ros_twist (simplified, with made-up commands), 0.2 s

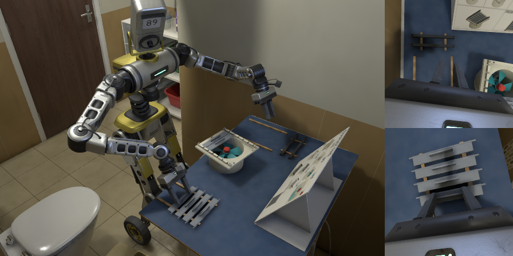R 481 -303 871, 50 0 -87, 0 -100 0, 59. L 578 220 1013, 49 -10 -86, -20 -98 0, 22. Base. Camera 1047 -948 1810, -51 64 -58, 79 61 -1

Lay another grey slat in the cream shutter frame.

right_twist: {linear: {x: -0.003, y: 0.006, z: 0.075}, angular: {x: 0.00, y: 0.00, z: 0.00}}
right_gripper: {position: 0.055}
left_twist: {linear: {x: 0.000, y: 0.000, z: 0.000}, angular: {x: 0.00, y: 0.00, z: 0.00}}
left_gripper: {position: 0.022}
cmd_vel: {linear: {x: 0.000, y: 0.000}, angular: {z: 0.00}}
